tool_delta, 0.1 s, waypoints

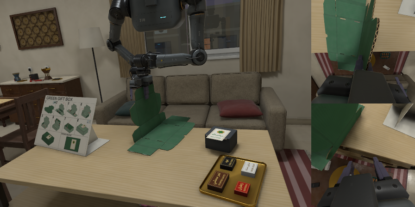R -165 385 1446, -4 81 -59, -99 -13 -11, 60. L -92 330 1257, 0 100 0, -86 0 50, 7. Base. Camera 545, -3 29 96, 99 10 0

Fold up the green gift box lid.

R500500500500500500500 L528495500500500460494 B500500500
